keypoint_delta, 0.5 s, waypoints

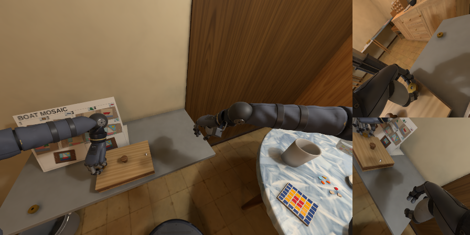R 122 442 351, 0 100 0, -72 0 70, 21, tips 15 29 124, 24 64 125, 6 64 125, -10 40 66, -22 39 60. L -357 549 254, 0 100 0, 9 0 100, 20, tips 16 -29 124, 24 -63 125, 6 -66 125, -10 -43 56, -22 -42 51. Base. Camera 617, 0 68 73, 100 0 0

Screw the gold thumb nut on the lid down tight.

R502500500501500497495500503t500500500i500500500m500501500r500500499l500500500 L501499500499500486501500514t495488497i500504499m500506498r500500500l501501501 B500500500
